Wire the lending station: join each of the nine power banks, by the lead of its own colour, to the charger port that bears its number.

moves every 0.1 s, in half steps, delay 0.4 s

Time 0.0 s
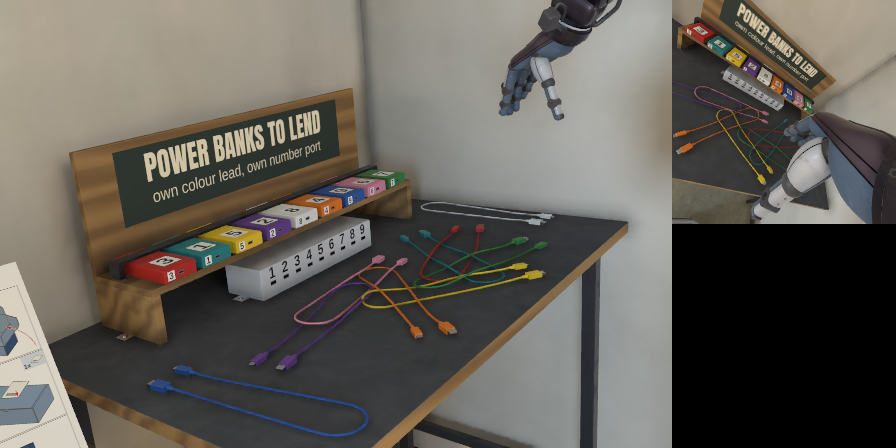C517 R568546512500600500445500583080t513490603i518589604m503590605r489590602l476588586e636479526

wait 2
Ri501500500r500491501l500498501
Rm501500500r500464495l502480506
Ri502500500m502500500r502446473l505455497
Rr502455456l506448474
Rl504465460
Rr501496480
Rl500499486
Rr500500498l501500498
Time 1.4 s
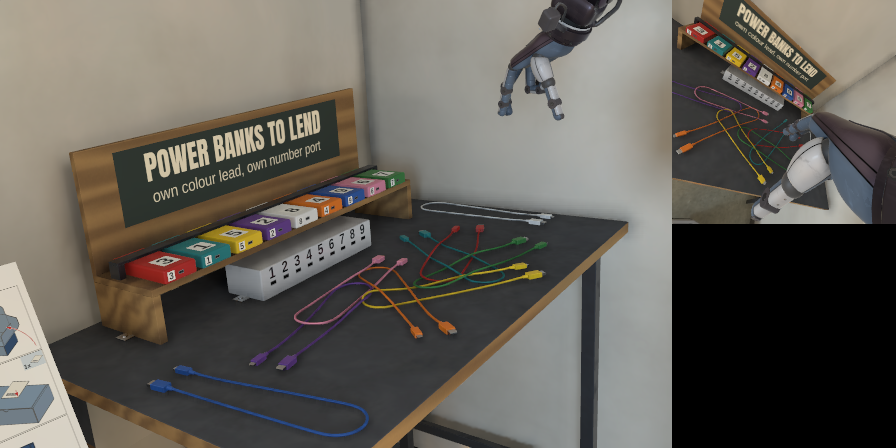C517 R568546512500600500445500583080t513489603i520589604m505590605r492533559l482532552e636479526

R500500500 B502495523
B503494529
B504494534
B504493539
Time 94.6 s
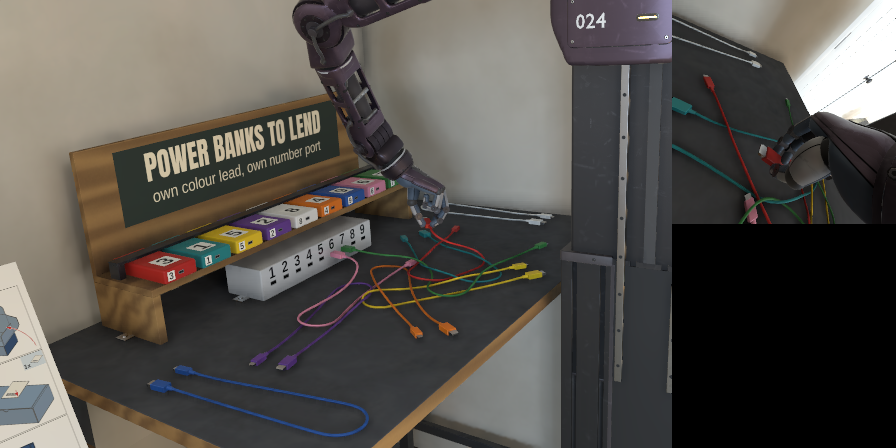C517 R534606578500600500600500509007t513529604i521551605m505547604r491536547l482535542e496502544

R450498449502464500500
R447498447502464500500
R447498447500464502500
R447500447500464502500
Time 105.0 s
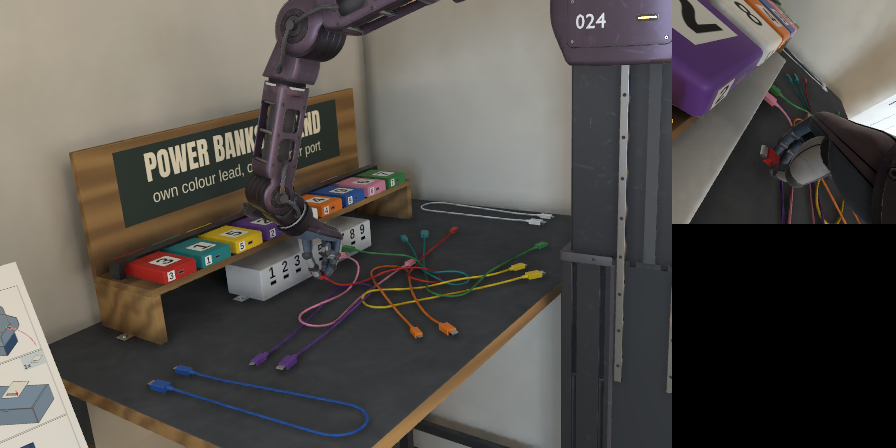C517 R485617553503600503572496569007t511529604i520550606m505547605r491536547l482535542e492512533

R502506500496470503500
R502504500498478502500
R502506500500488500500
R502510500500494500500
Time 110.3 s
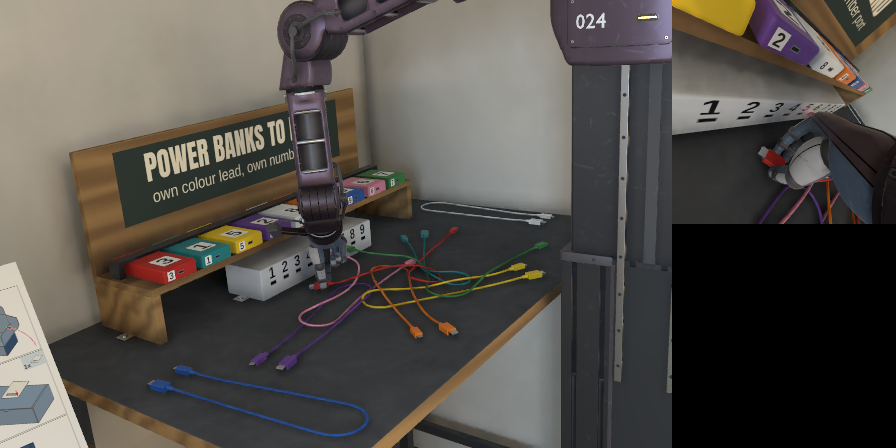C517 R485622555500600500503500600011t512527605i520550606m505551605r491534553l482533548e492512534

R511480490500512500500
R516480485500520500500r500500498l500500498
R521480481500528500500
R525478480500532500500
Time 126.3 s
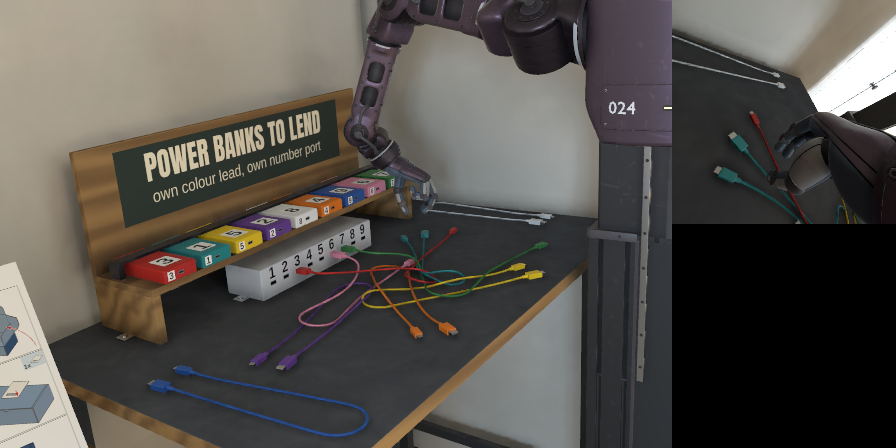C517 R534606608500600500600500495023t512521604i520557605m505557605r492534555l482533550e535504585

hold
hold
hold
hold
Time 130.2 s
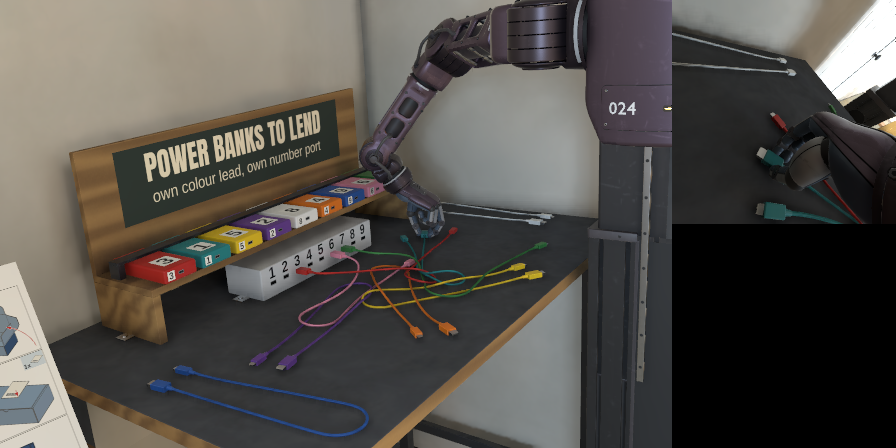C517 R538622616497600509599504483010t512527604i520549606m505550605r492534551l482533546e554527595

R500488500i497488495m500490495r499501498l500501498
R503476506498498500500
R509466519493494497500e498476500
R515458534489490496500e496476501
R519456544489490496500r500501499e498478500
R523456545490490498500
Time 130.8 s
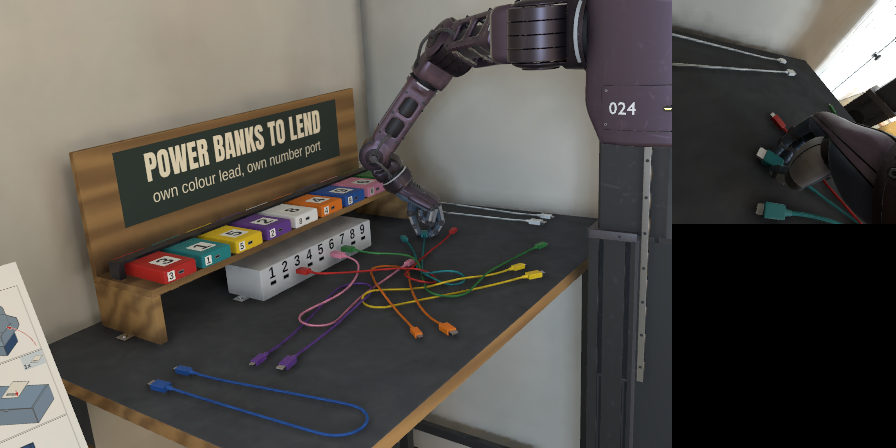C517 R538620616497600509599504484010t512527604i520549606m505550605r492534548l482535544e555525595

R527460546494490499500
R531462546498492500500e507482503
R531462546502492500500
R532462548502490500500
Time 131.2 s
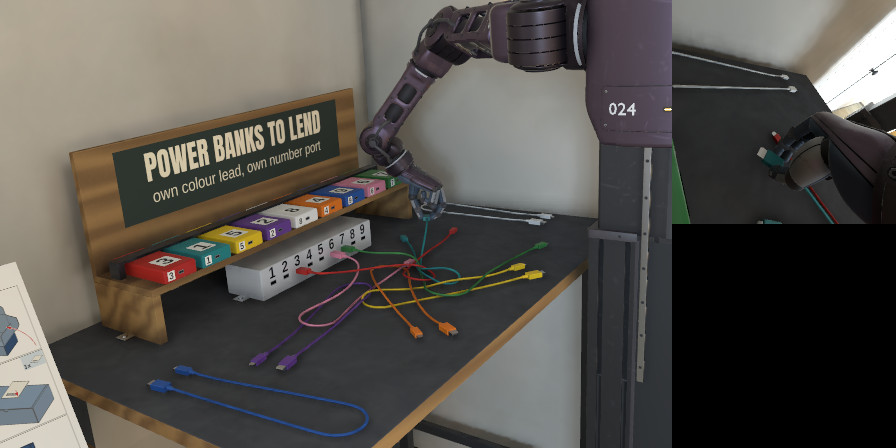C517 R542612624500600502599500490010t512527604i519549606m506550605r491535547l482535543e555520596

R531464546502490500500
R532464548502492500500
R531464546500492500500
R533464545500492500500
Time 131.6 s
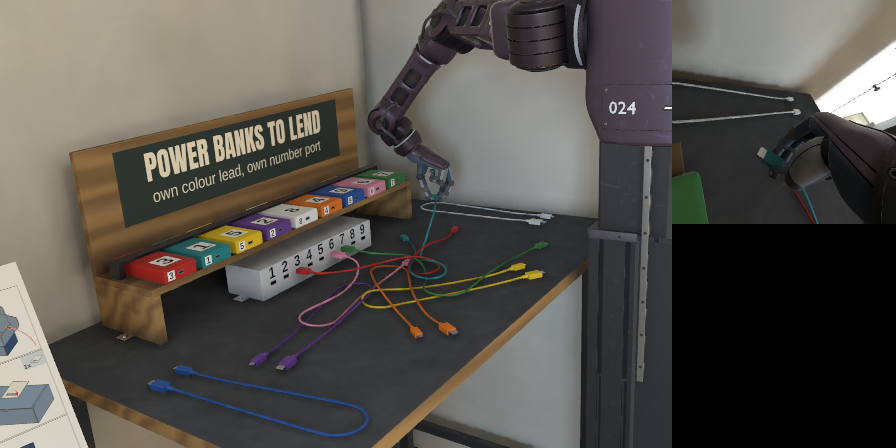C517 R548604634500600500600500496010t512527604i519549606m506550605r491536547l482535543e558515596

R531464546502492500500
R529464544502492500500
R526470536500492500500
R520478525500494500500
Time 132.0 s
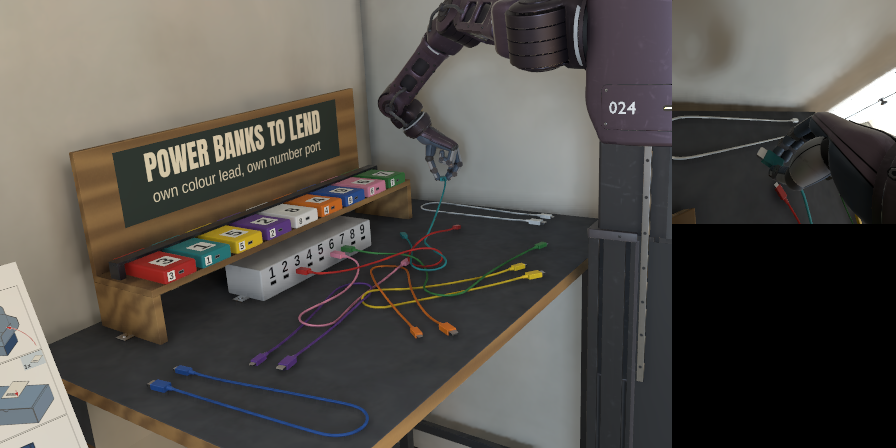C517 R555597645500600500600500503010t512527604i519549606m506550605r491536547l482535543e562514597

R510488511
hold
hold
hold
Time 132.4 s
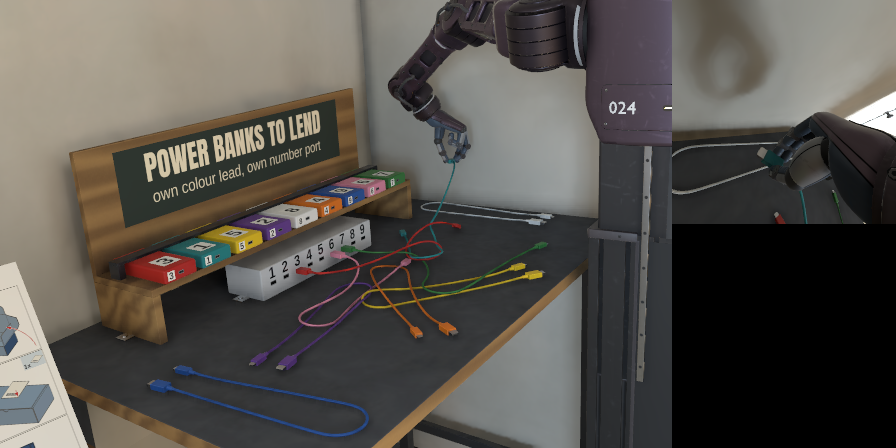C517 R561590654500600500600500508010t512527604i519550606m506550605r491536547l482535543e564515597

hold
hold
R501494496
R501480496e500490502
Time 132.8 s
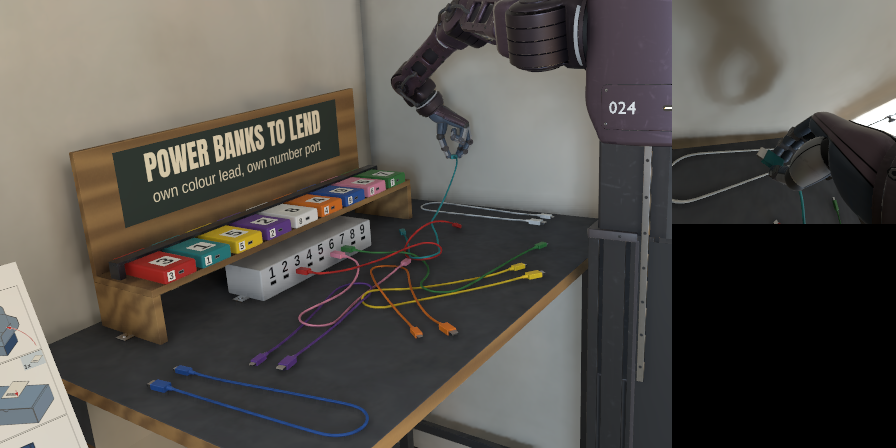C517 R561589655500600500600500509010t512527604i519550606m506550605r491536547l482535543e564515597

R501464496e498472500
R501452496e496460501
R501448496e498458500
R501456496e498466502
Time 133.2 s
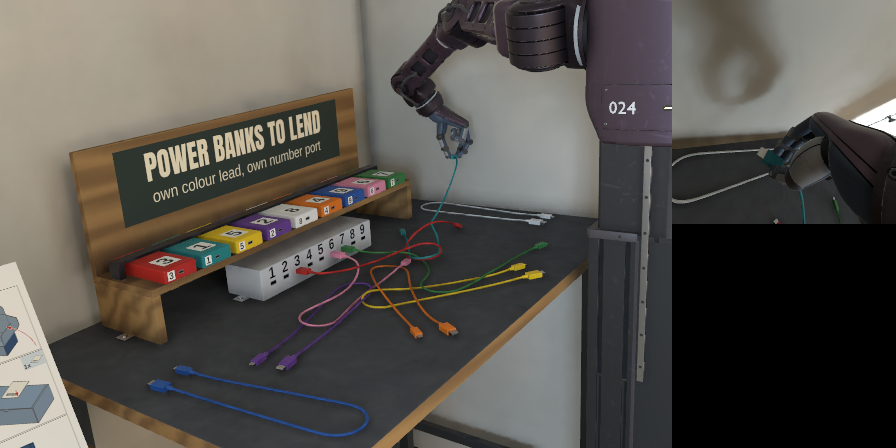C517 R561589655500600500600500509010t512527604i519550606m506550605r491536547l482535543e564513597

R501464496e498472502
R502470498e496476501
hold
hold
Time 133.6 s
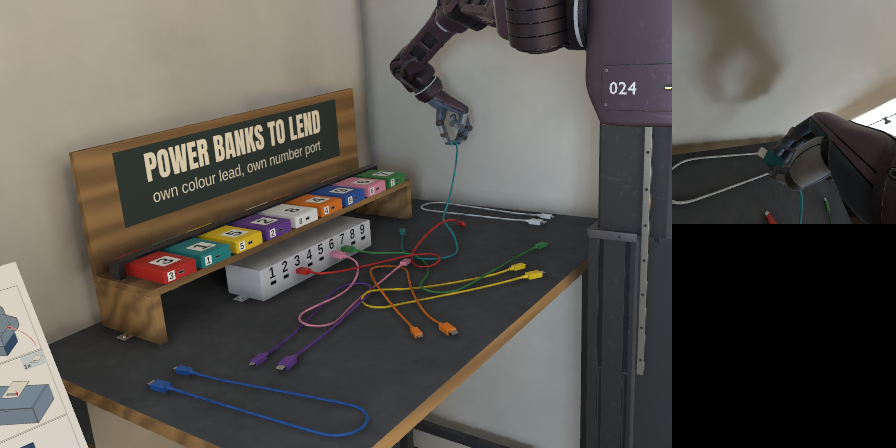C517 R561579655500600500600500509010t512527604i519549606m506550605r491536547l482535543e564504597

hold
hold
hold
B501500500
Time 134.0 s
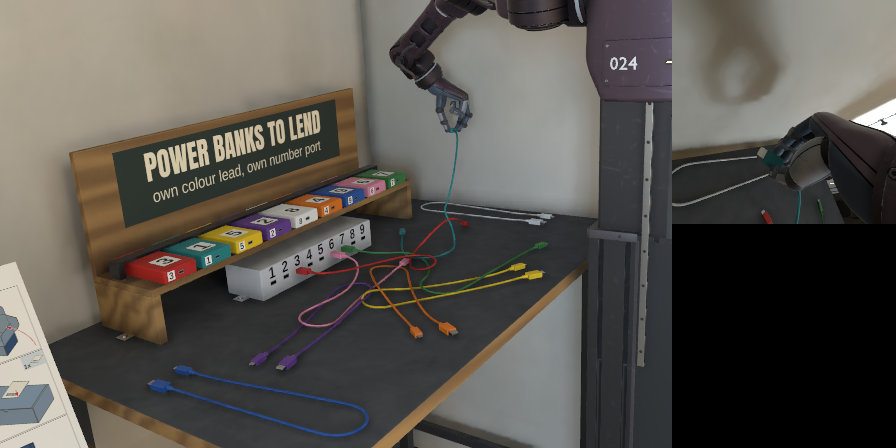C517 R561575655500600500600500509010t512527604i519549606m506550605r491536547l482535543e564500597

B509500500
B523499500
B537499500
R492494485 B549499501
B556499501
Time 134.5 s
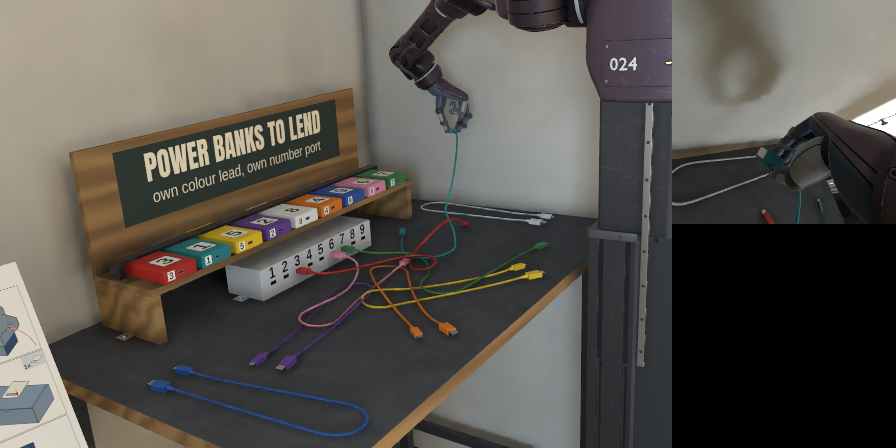C517 R561575655500600500600500509010t512527604i519549606m506550605r491536547l482535543e563500596

B558498501
B556499501
B549499501
B540499500
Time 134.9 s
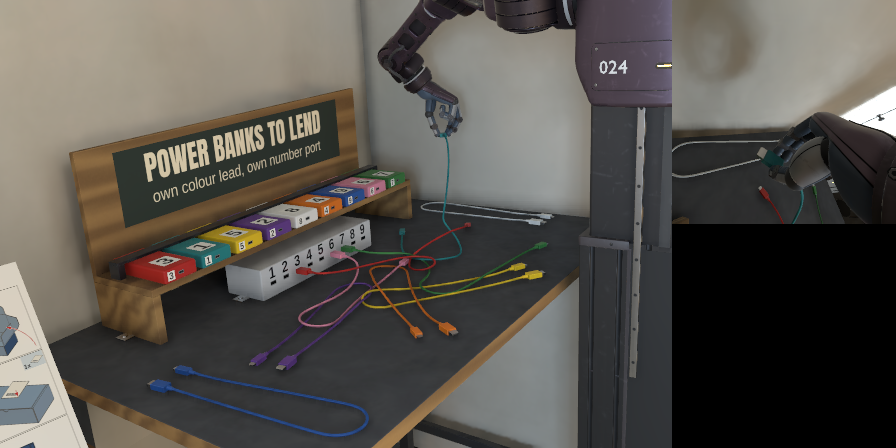C517 R550575641500600500600500509010t512527604i519549606m506550605r491536547l482535543e551499580

B526499500
B511500500
hold
hold
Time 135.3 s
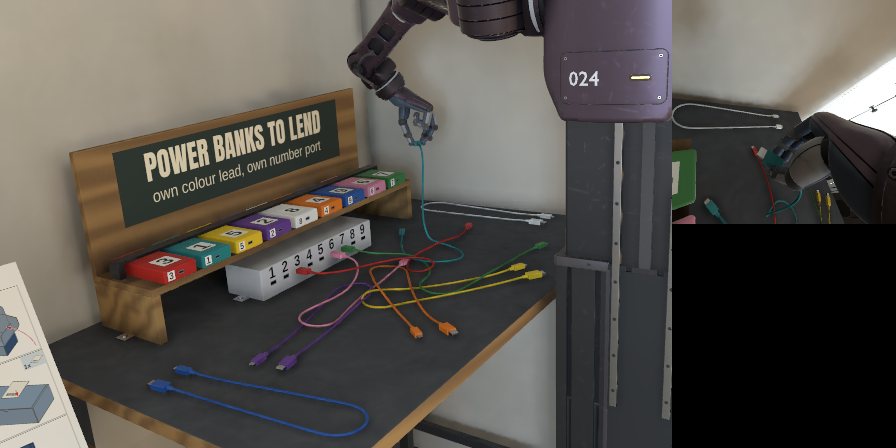C517 R535574622500600500600500509010t512527604i519549606m506550605r491536547l482535543e538500563

hold
hold
hold
hold
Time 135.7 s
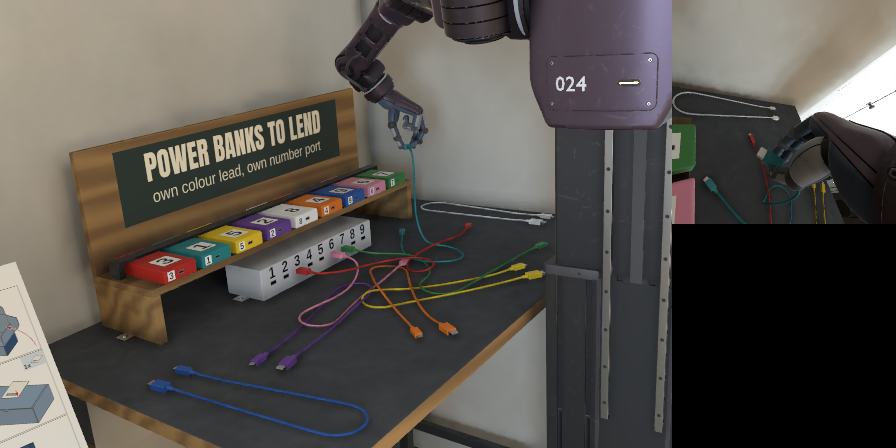C517 R533575619500600500600500509010t512527604i519549606m506550605r491536547l482535543e536500561

Rt502521492i499489496
hold
hold
hold
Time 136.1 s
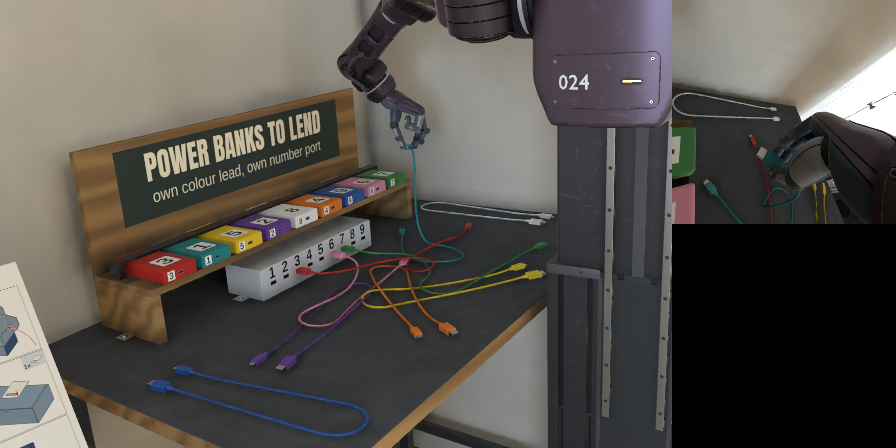C517 R533574619500600500600500509010t512527604i519549606m506550605r491536547l482535543e536500561

hold
R493502483500496500500
R485508466500492500500
R475516441500486500500
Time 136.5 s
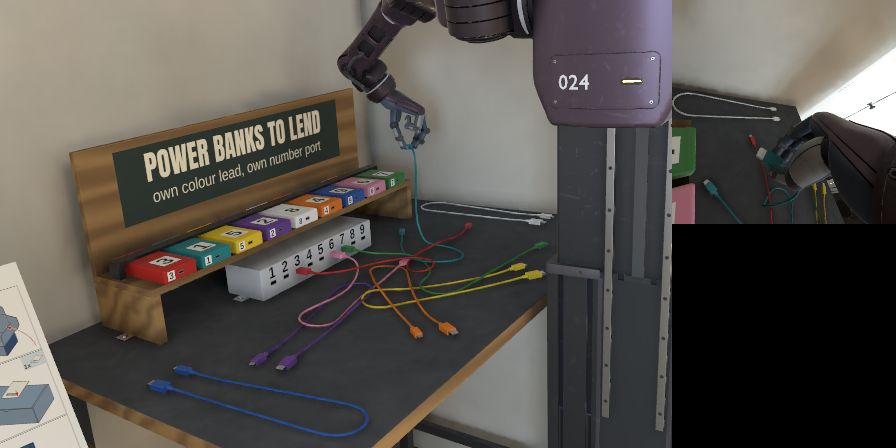C517 R533575619500600500600500509010t512527604i521549606m506550605r491536547l482535543e536500561

R465524420500480500500
R458528409500478500500
R455530404500476500500
R453530404500476500500e464480487
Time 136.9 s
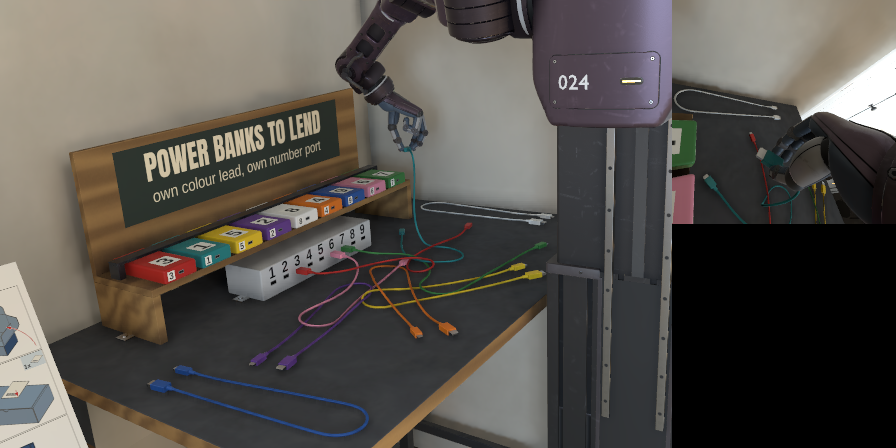C517 R531576615500600500599500513010t512527604i521549606m506550605r491536547l482535543e536494560

R455530404498476500500e462490488
R455530404498476500500e455496487
R455532402500474500500e447504484
R455532404500474500500e445512482
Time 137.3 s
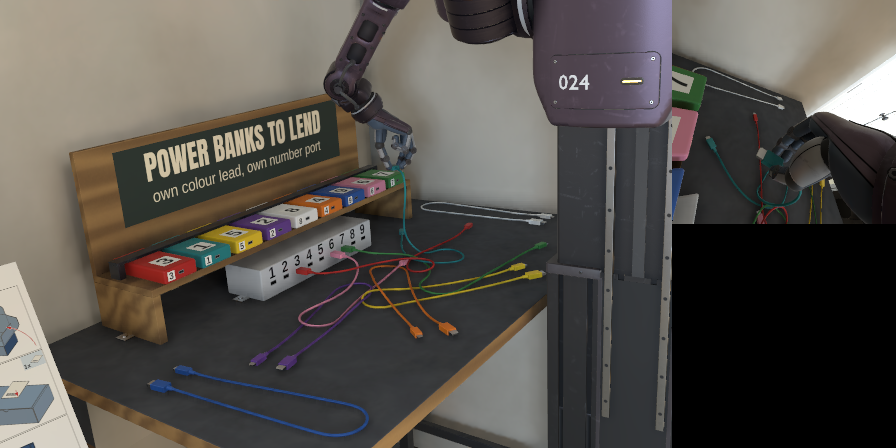C517 R522583596500600501595500530010t512527604i521549606m506550605r491536547l482535543e530487557

R455530404498476500500e447516482
R455530404498476500500e444524480
R455532406500476500500t504521492e442528477
R455532404500476500500e437536471
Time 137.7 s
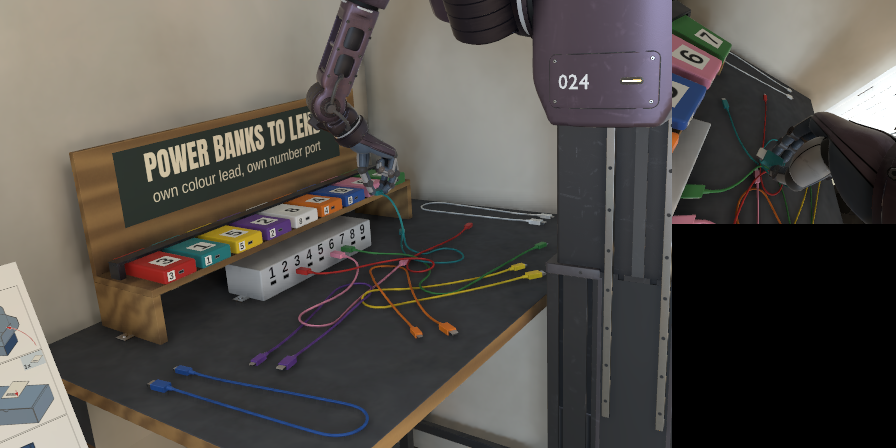C517 R512590576500600501588500547010t512527604i521549606m506550605r491536547l482535543e519487554

R455530404500476500500e438540467
R453532404500476500500e437544461
R455534406500476500500e439548457
R461540417500478500500
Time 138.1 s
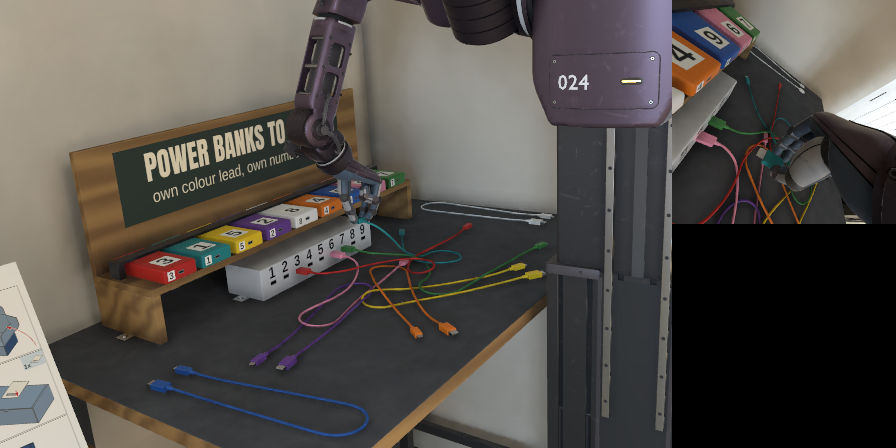C517 R502596556500600500578500562010t512527604i521549606m506550605r491536547l482535543e506493549

R467546432498482502500
R482544460
R496536486500498500500
R502520498
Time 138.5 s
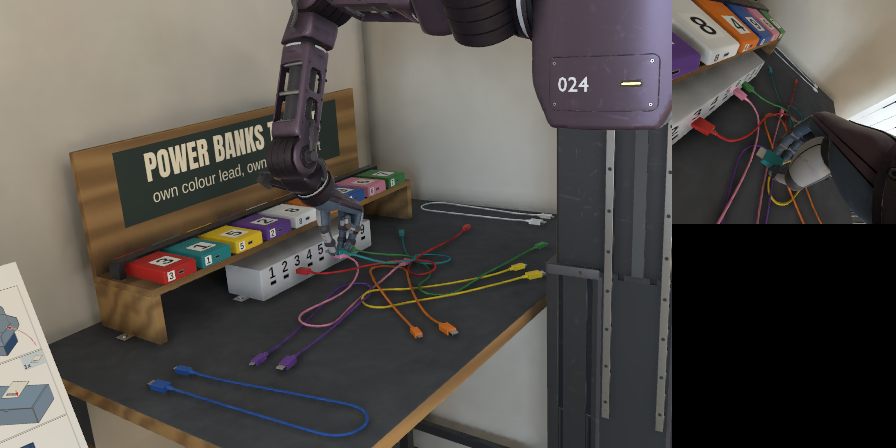C517 R492604537500600500566500575010t513527604i521549606m506550605r491536547l482535543e493502540

hold
hold
hold
R487500508502502500500
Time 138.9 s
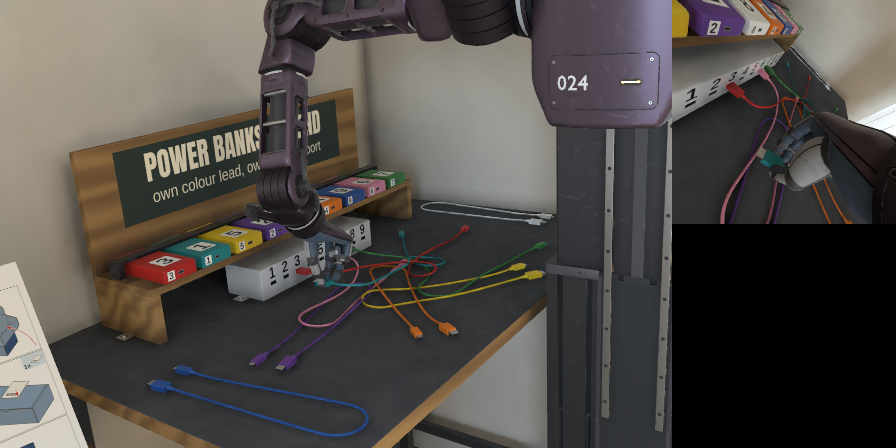C517 R488613530500600500561500579010t513527604i521549606m506550605r491536547l482535543e487508532

R473502520502508498500
R453502538504514497500
R439504548504516497500
R440510546504512497500
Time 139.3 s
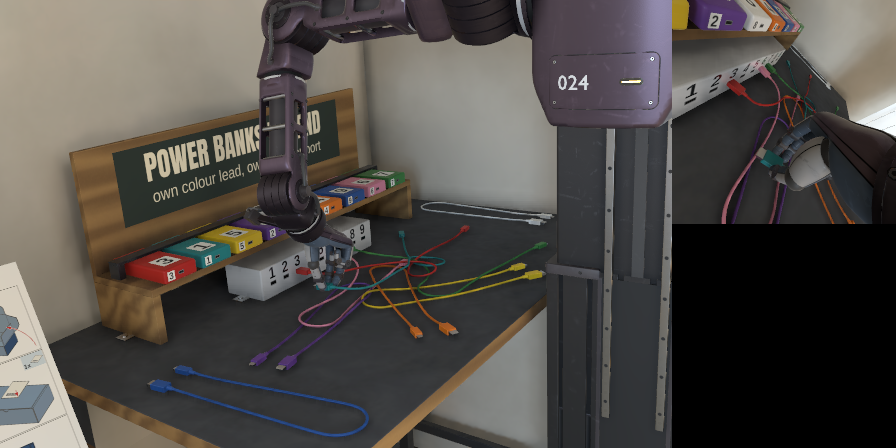C517 R488613530500600500561500579010t513527604i521549606m506550605r491536547l482535543e487508532

R453514536502508500500
R467510525502504500500
R478504516
hold
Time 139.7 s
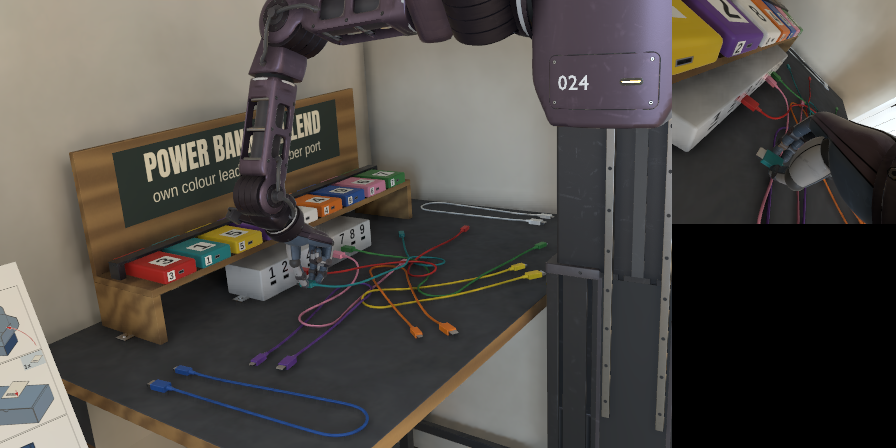C517 R478614539502600502569497573010t513527604i521549606m506550605r491536547l482535543e485511529

R498498500
hold
hold
R498498502
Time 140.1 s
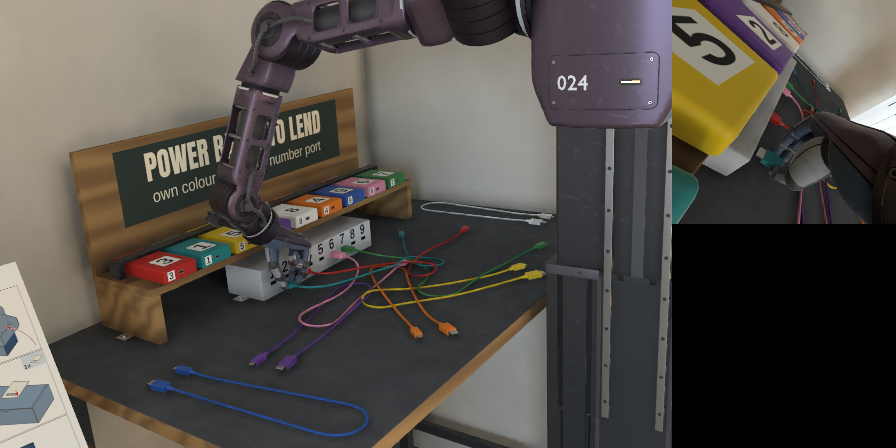C517 R471616544503600503571496571010t513527604i521549606m506550605r491536547l482535543e483513526

R495498505
R495500505
R495500505
R493500505
R492500503
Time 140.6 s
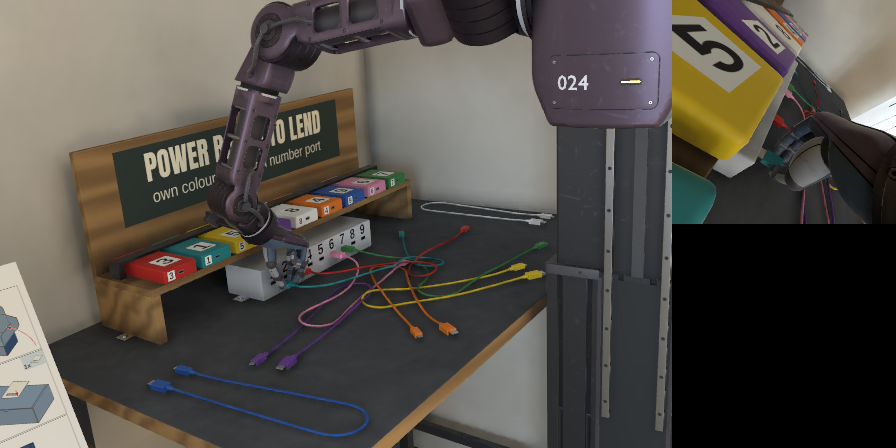C517 R470616545503600503570496571010t513527604i521549606m506550605r491536547l482535543e483513526

hold
hold
R494500501504500499500t505525489i497487494m499489495
R492500501506500497500t506534481i496482491m499484491
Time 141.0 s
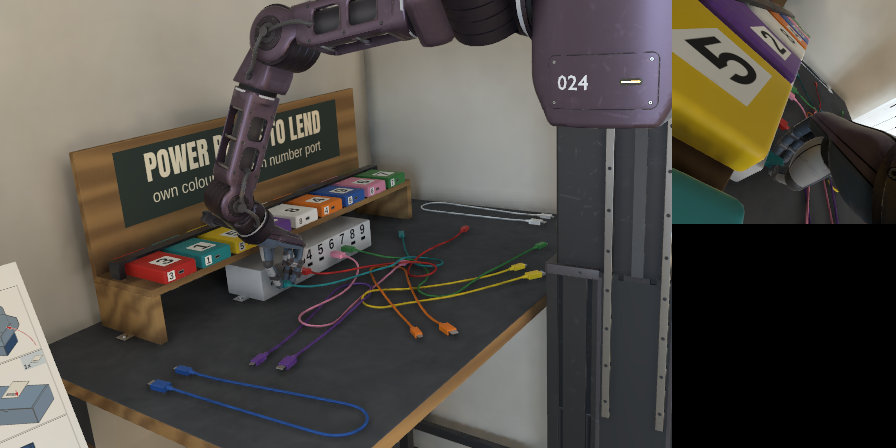C517 R469616546503600503570496571010t512527604i520549606m506550605r491536547l482535543e482514525

R492500499506500497500t507535480i496481491m499483491
R490500500506500497500t507536480i496479490
R488500502t506534481
R486500504502498500500
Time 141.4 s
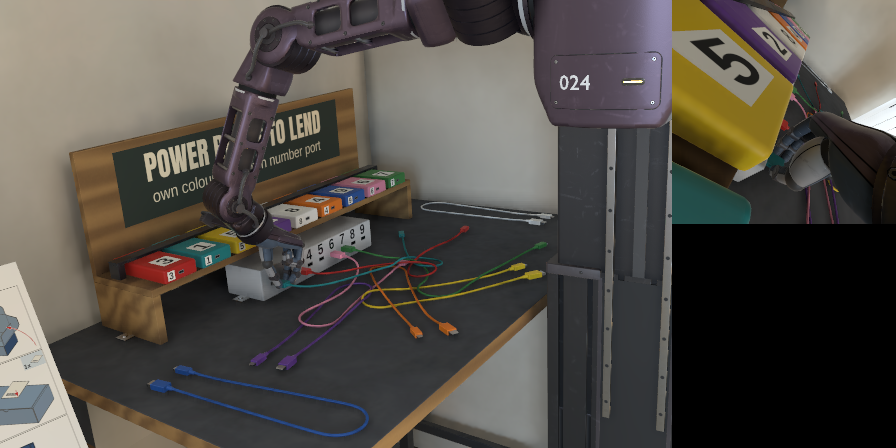C517 R469616546504600504571494571010t512527604i520550605m505550605r491536547l482535543e482515524

hold
R487500506i496476489m504484491
hold
hold
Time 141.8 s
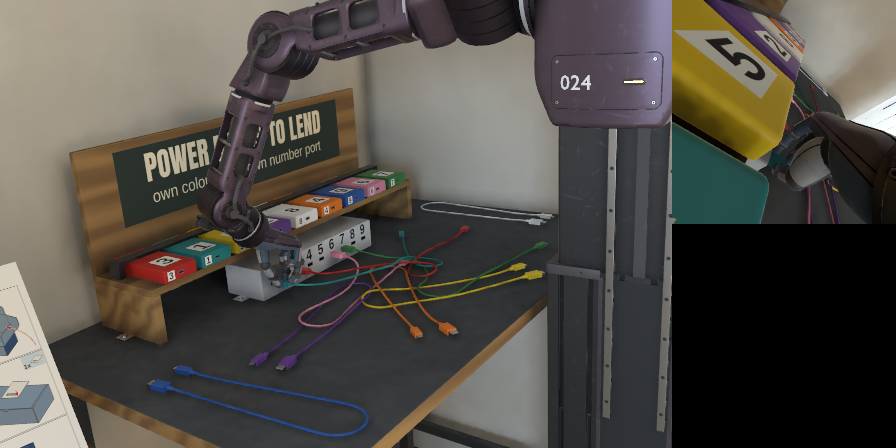C517 R468616545507600507571491570007t511530603i520552606m500548604r491536547l482535543e481517522

hold
hold
R489500508t504530483i494476490m501483491r500501500
R495500505t503527486i494477491m501485492
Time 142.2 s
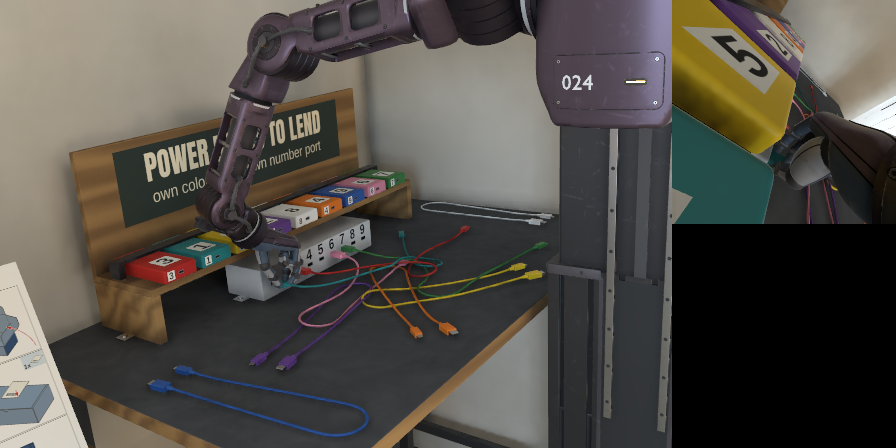C517 R468616544508600506570490570007t513532603i522553607m503549605r491536547l482535543e481517522

R500500500t502525488i495479492m501486493
R505498495t502523489i496480492m502487493
R509498495501500504500t502522490i495481493m502488494
R513498494497500505500t503521491m500490495
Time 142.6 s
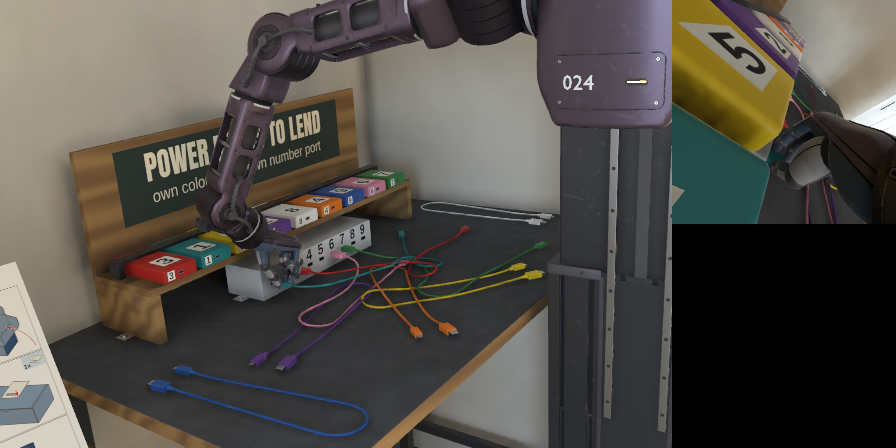C517 R468616544507600506571490570007t514532603i521553607m503549605r491536547l482535543e481517522

R514498496495500505500i493483494
R512498500493500505500t502513495i495487495m499494497
Rt501505498i498494497m500497499
R504498501t501507498i498492497m500496499
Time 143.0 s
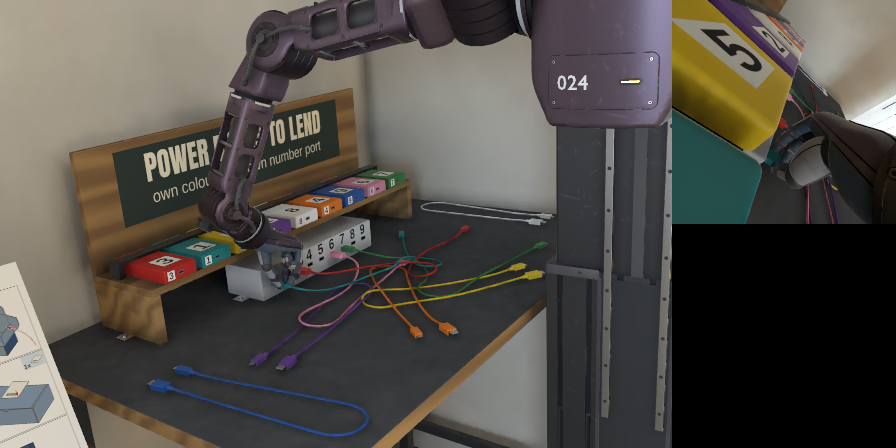C517 R469617544506600507571491570002t513533603i523549606m506547604r492536547l482535543e482515524

Rt499494504i500498501m500500503r500497509l501498507
Rt499495504m500499502
Rt500497503
Rt500501499i499496498m500498499r500500502
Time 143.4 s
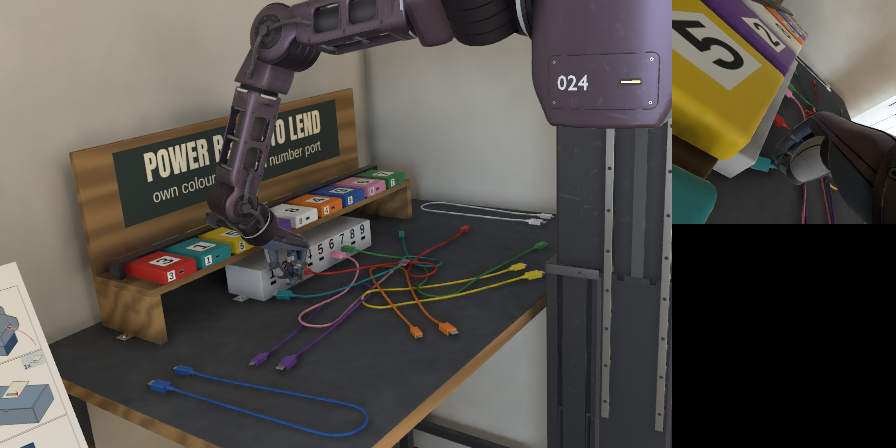C517 R471616544503600503571496571000t513540600i520543604m505543603r492536547l482535543e483514526

Rt500503499m500498499r500501498l500500499
Ri499496499r500500498l500500498
Rm500498499r500500497
R504494497i499497499
